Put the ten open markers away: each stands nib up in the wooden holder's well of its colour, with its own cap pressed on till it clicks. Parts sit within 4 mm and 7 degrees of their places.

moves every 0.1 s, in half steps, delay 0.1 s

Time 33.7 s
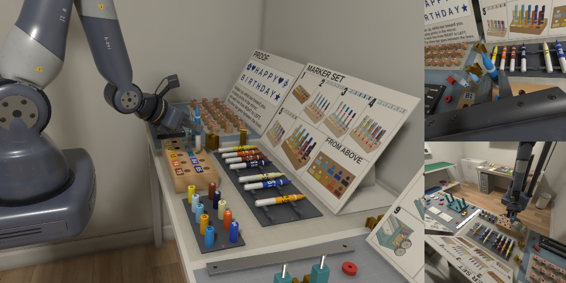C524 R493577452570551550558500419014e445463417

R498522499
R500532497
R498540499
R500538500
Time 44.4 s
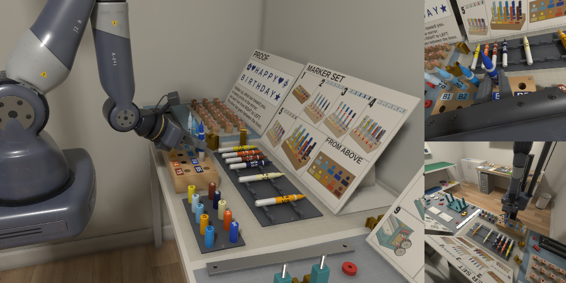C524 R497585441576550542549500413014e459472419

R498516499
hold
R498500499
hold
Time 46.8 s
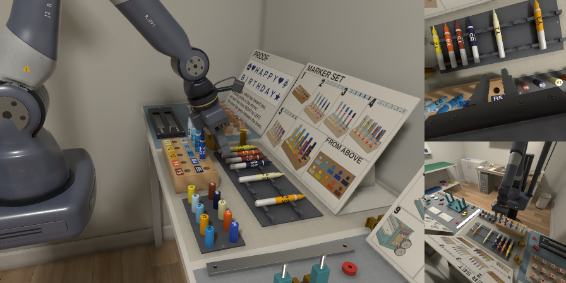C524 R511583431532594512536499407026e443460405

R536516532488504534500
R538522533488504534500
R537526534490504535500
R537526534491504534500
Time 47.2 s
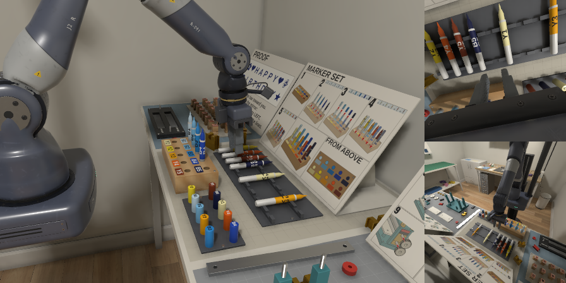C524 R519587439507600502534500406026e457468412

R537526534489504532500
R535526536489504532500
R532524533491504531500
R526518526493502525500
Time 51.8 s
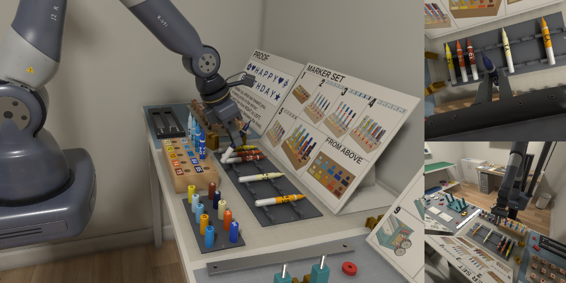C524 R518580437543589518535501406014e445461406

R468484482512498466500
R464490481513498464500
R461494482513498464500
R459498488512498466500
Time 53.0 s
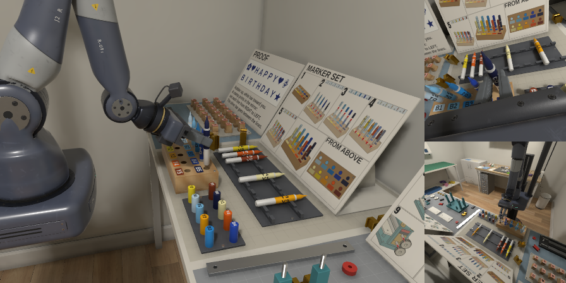C524 R500577430580550533538500408014e449463408

R498516499
R500520497
R500522497
R498532499
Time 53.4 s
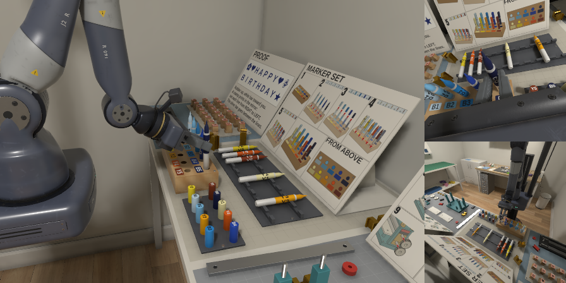C524 R500580430580550533538500408014e453466410

R500540500
R500538500
R498526499
R498514499
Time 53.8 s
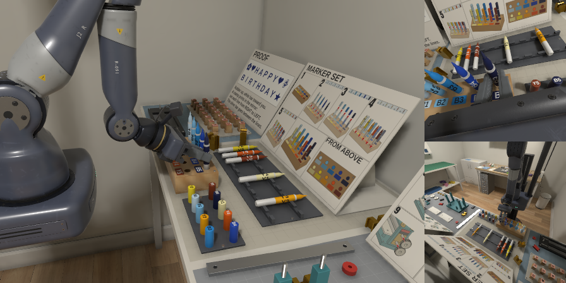C524 R500588430580550533538500408014e464474414

hold
R498500499
hold
R498500499500500500512
hold
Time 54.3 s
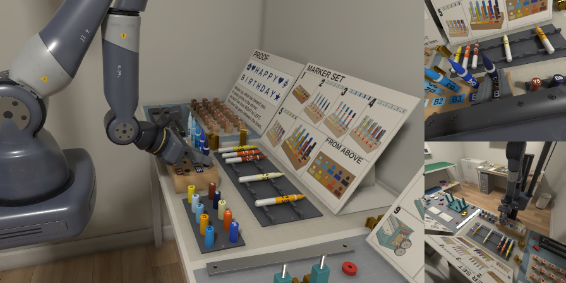C524 R500589430580550533538500408014e467477415

hold
hold
R498496499
R491486495
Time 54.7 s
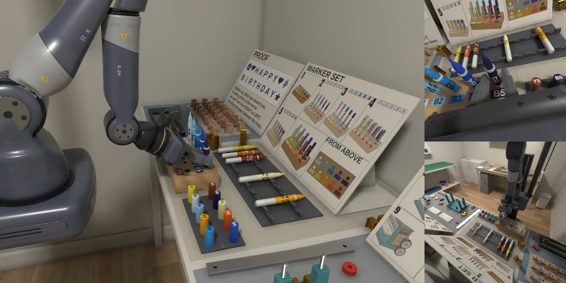C524 R500589430580550533538500408026e467477415

R482476491500500503500
R482474491500498510500
R486476492496496517500
R490476484493498522500
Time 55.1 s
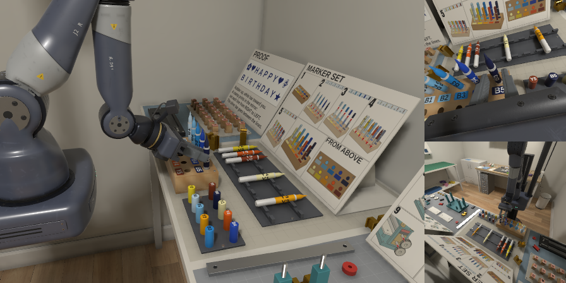C524 R497585429578553534539501408026e460471412

R491476473489500527500
R493478464482504529500
R496482461479506529500
R498488468482508529500
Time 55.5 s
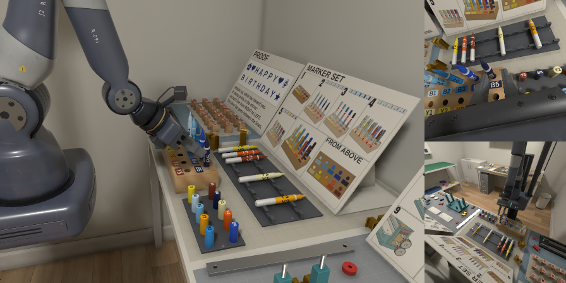C524 R496580423567569528539500408026e439458401

R498496473483510530500
R497510478485508532500
R497520472487508533500
R497528459488508534500
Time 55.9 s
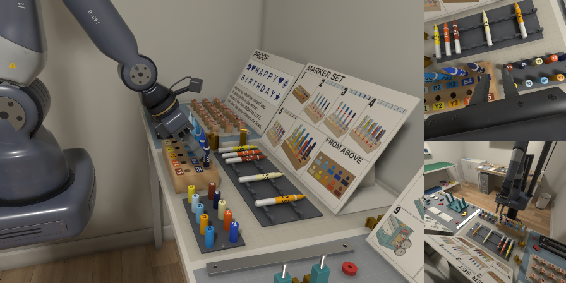C524 R495580418551585515534497406026e429455398

R496530451488506534500
R496528453490504535500
R496526461493504535500
R496524463494502533500
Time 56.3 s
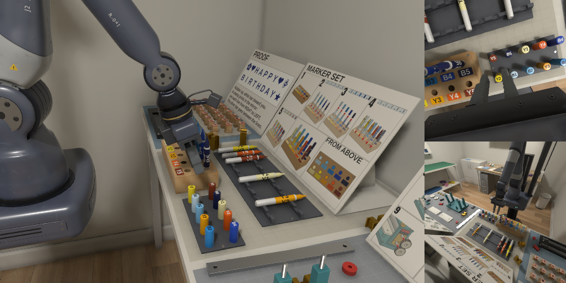C524 R495586409528596505530497405026e437457397

R496524461494502533500
R496520466494502526500
R497512478496500517500
R497506488498500509500
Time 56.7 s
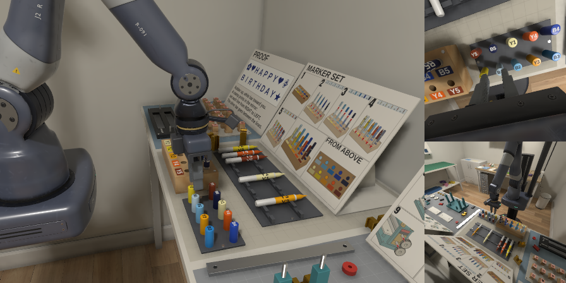C524 R494591401504600501529500404026e447461396

hold
hold
R499498502500500500500
hold
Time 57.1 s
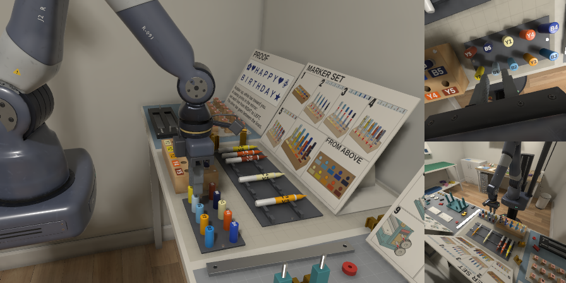C524 R494592400500600500529500404026e449462395

R500502500
R500522497
R498540496
R497548498
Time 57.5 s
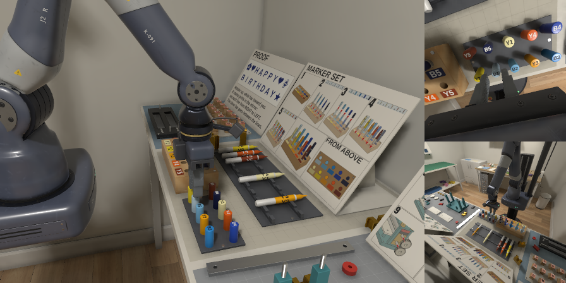C524 R494595399500600500529500404026e451463395

R498544499
R500526500
hold
hold
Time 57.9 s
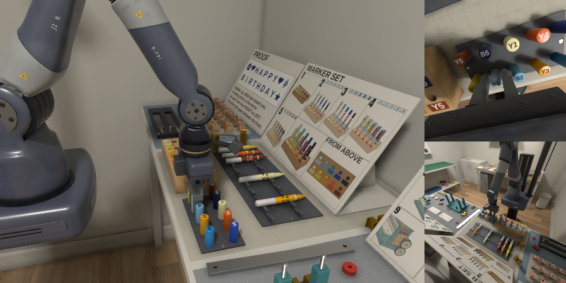C524 R494603399500600500529500404026e459467396

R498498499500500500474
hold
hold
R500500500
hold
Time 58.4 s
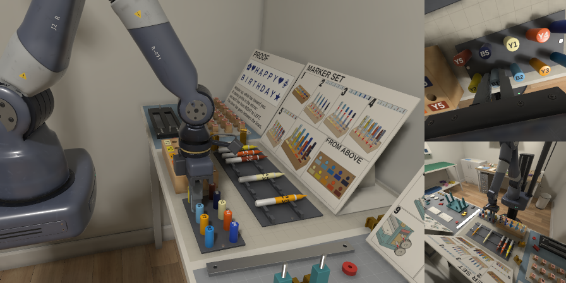C524 R494603399500600500529500404017e459467396

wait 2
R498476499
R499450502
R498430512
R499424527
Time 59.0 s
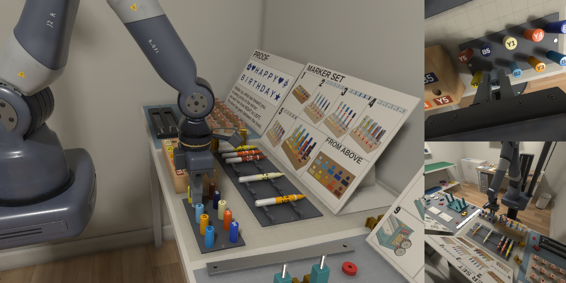C524 R494597400500600500529500404017e454464396

R495430555499500502500
R488440580
R483450592
R480454599500500503500
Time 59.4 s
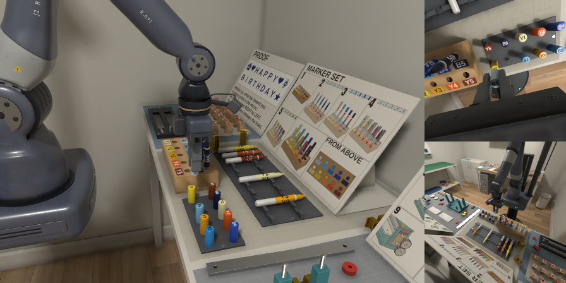C524 R493582411500600499529499404016e441458399

R478458598
R480456599503500502500
R480456599
R481456600
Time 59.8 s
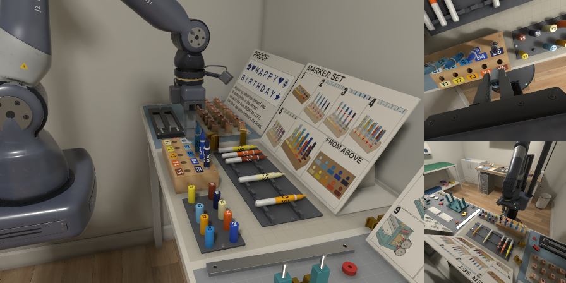C524 R488572433498600499529500404016e433457404

R483458602
R484464603503500500500
R494480603
R505496599501500498500
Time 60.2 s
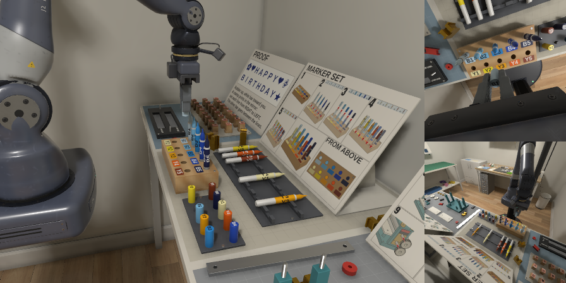C524 R483563455498600500530501404016e431457410

R515510581500500497500
R516518554500500497500
R511512524
R502504507
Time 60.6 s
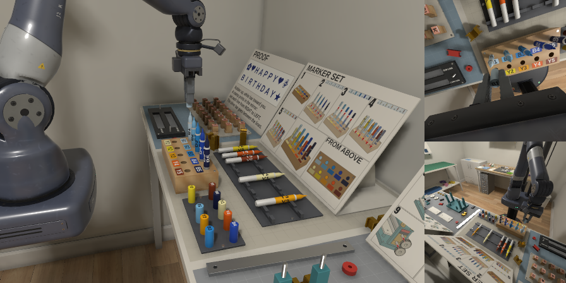C524 R485565473500600499529500404016e436461420

hold
hold
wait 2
R501498496
hold
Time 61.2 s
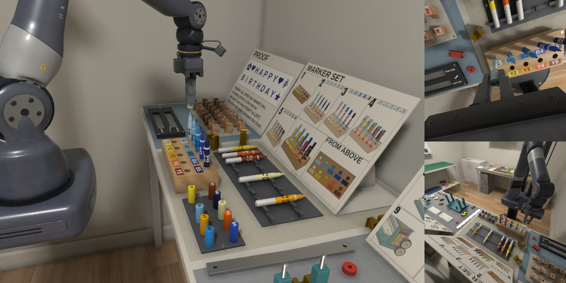C524 R486565474500600500530500404016e437462421

hold
hold
R497512500
R496528502
R497536500
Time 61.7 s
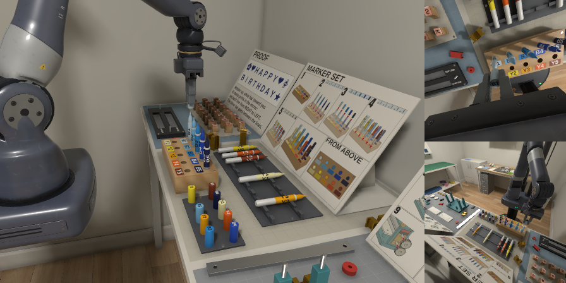C524 R486566474500600500530500404016e437462421

R498536499
R498534499
R498530499
R500524497
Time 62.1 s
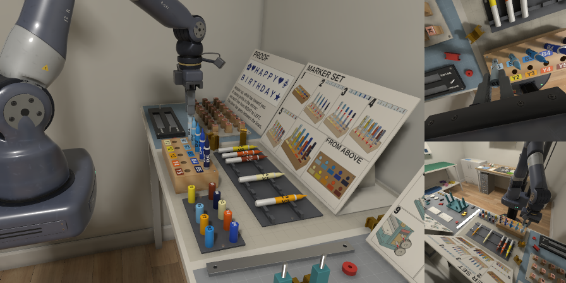C524 R485574474500600500529500404016e440464425

R498520496
R500516497
hold
hold
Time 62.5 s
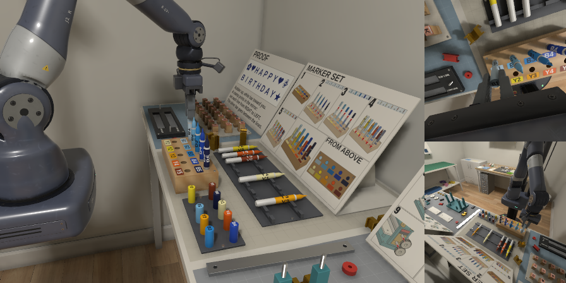C524 R485577474500600500530500404016e441465426

R500508497
R498502496500500500510
hold
hold
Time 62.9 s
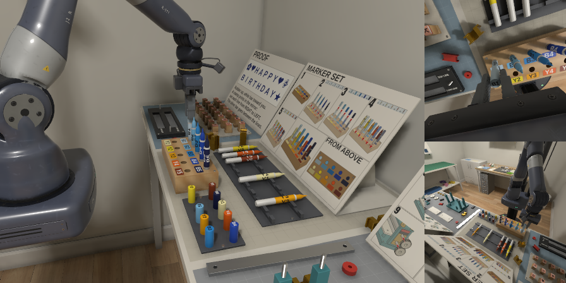C524 R485577474500600500530500404025e441465425

hold
R500494500
R500474500
R500454497
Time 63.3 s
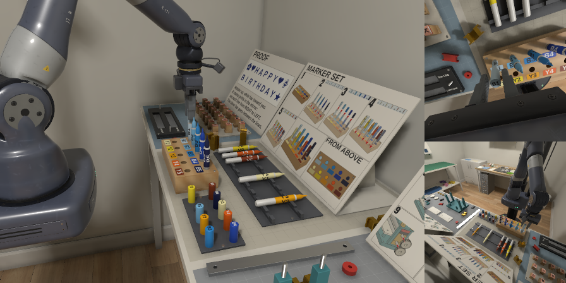C524 R485576474500600500530500404026e441465425

R497446485
R495448468
R493464438
R493486413500498503500
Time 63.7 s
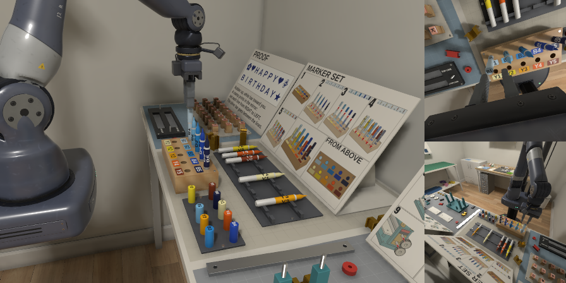C524 R485565469500600500530500404026e436461420

R496506399
R500522395
R506530397499500502500
R512534399
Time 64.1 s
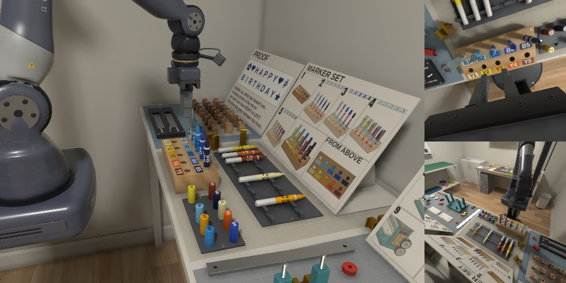C524 R485568447499600501530501405026e432457409

R516538400
R519540400
R520540401
R522542402
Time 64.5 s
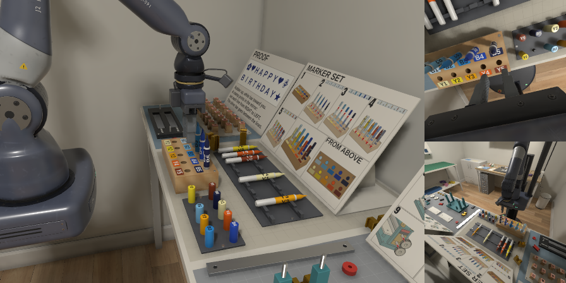C524 R489576426498600500530501405026e435457403

R522542402
R520542401
R519542403500500497500
R517540408
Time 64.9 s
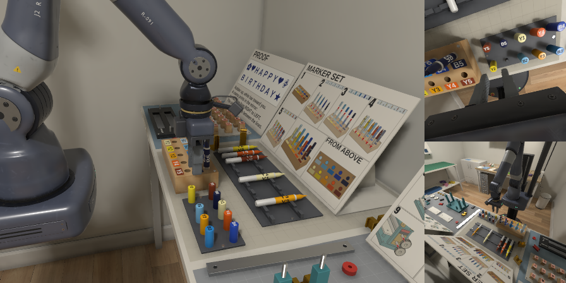C524 R494586405498600500530501405026e443459398

R513534426
R511526448498502499500
R507514472
hold
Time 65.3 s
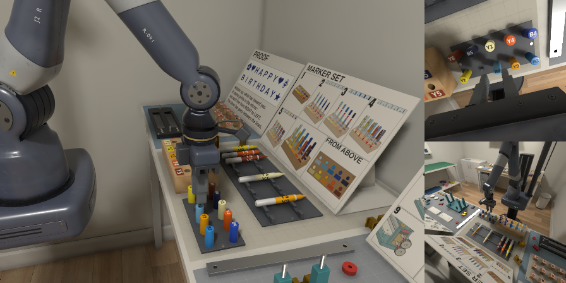C524 R497592390499600500529501404026e451462391

hold
hold
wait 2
R499500502
hold
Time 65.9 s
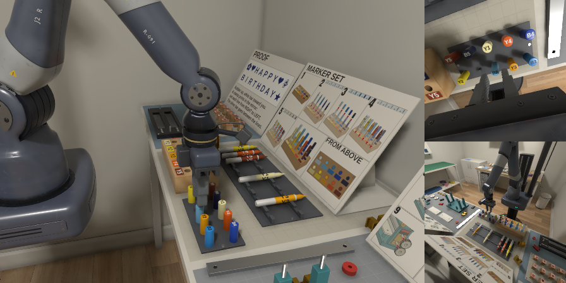C524 R497593390500600500529500404026e451463391

hold
hold
R500518500
R500538500
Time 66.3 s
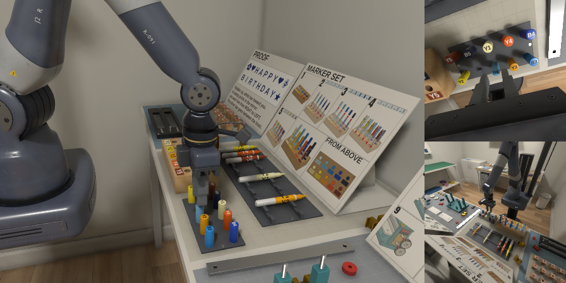C524 R497593390500600500529500404026e452463391

R498546499
R498542499
R498524499
hold
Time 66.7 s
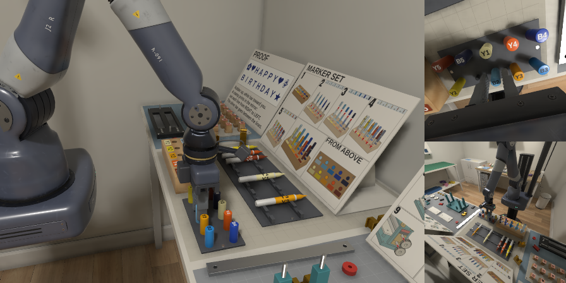C524 R497602390499600500529500404026e459467391

hold
R500500500501500498474
R500500500
R500498500500500500500
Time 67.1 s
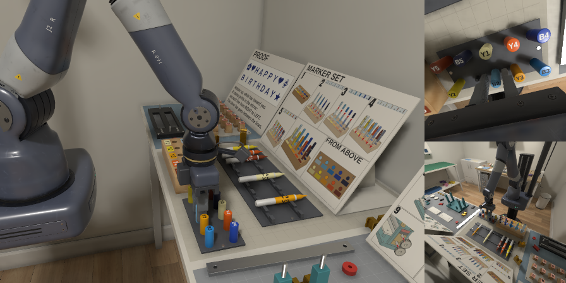C524 R497603390500600500529500404022e460468391

hold
hold
R498500499
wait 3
R500480500
R499460502
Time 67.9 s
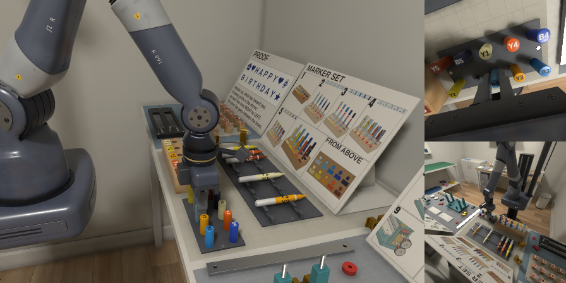C524 R497603390500600500529500404016e460468391

R495448519
R490450541
R488450567499500502500
R483450586500500503500
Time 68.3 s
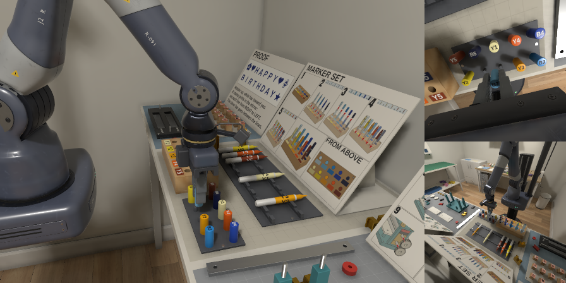C524 R496593395500600500529500404016e451463393

R481450595
R479452593
R479454593502498501500
R478456595
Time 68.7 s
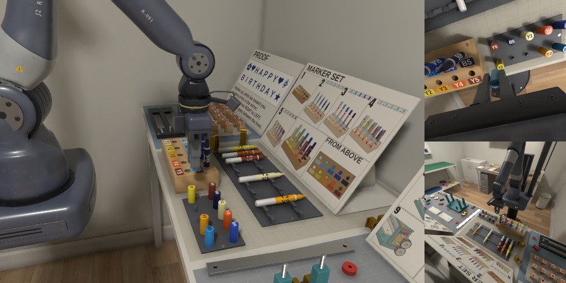C524 R492582414499600500529500404016e440458400

R477456597502500501500
R476456594
R477456597
R481460597
